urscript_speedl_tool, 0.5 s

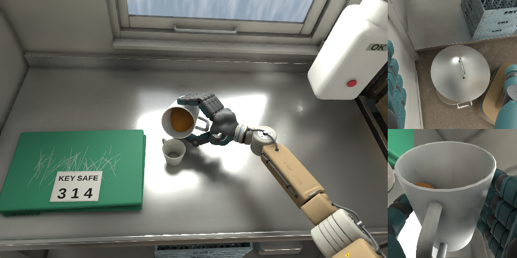R 35 723 569, -88 15 45, 12 -84 53, 97, tips 0 -69 180, 43 54 183, 14 54 183, -14 54 183, -43 54 183. L -382 855 -256, 18 64 74, 98 -9 -16, 156, tips 0 97 180, 43 -93 183, 14 -93 183, -14 -93 183, -43 -93 183. Camera 851, 7 81 58, 100 -8 0

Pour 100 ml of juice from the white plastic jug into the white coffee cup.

speedl(in_tool([0.003, -0.003, -0.001, -0.02, 0.00, -0.08]), a=5) # right
rq_move(121) # right
set_thumb([0.000, 0.000, 0.000]) # right
set_index([0.000, 0.000, 0.000]) # right
set_middle([0.000, 0.000, 0.000]) # right
set_ring([0.000, 0.000, 0.000]) # right
set_little([0.000, 0.000, 0.000]) # right
speedl(in_tool([0.000, 0.000, 0.000, 0.00, 0.00, 0.00]), a=5) # left
rq_move(0) # left
set_thumb([0.000, 0.000, 0.000]) # left
set_index([0.000, 0.000, 0.000]) # left
set_middle([0.000, 0.000, 0.000]) # left
set_ring([0.000, 0.000, 0.000]) # left
set_little([0.000, 0.000, 0.000]) # left
